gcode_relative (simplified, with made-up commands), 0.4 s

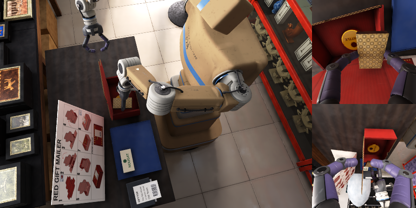R 526 -168 226, 0 47 -88, -100 0 0, 24, tips 0 -20 130, 0 20 130. L 455 66 120, 15 -2 -99, 18 98 0, 53, tips 0 51 146, 0 -18 147. Base. Camera 445 562 1191, -13 -37 -92, -97 23 4

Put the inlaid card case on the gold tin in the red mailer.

T1 G91 G1 X-0.2 Y-0.4 Z0.0 A0.0 B0.0 C0.0 S24.1
T2 G91 G1 X3.9 Y-35.7 Z-0.3 A-0.2 B-0.3 C8.4 S37.8
